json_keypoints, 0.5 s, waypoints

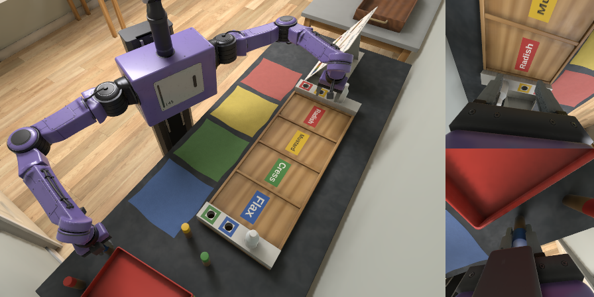R 437 -508 875, 0 0 -100, 10 -99 0, 27. L 425 530 982, -11 23 -97, -90 -43 0, 68. Base. Camera 864 -283 1800, -47 30 -83, 56 83 -3
{"right": {"points": [437.4, -507.7, 994.9, 434.8, -484.3, 874.9, 439.7, -531.0, 874.9]}, "left": {"points": [438.3, 501.7, 1097.9, 385.4, 511.2, 982.0, 464.6, 548.5, 982.0]}, "base": [0.0, 0.0, 0.000]}

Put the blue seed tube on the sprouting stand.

{"right": {"points": [437.0, -507.8, 1075.5, 435.9, -497.7, 955.5, 438.0, -517.9, 955.5]}, "left": {"points": [438.2, 501.8, 1097.9, 385.3, 511.3, 982.0, 464.5, 548.6, 982.0]}}
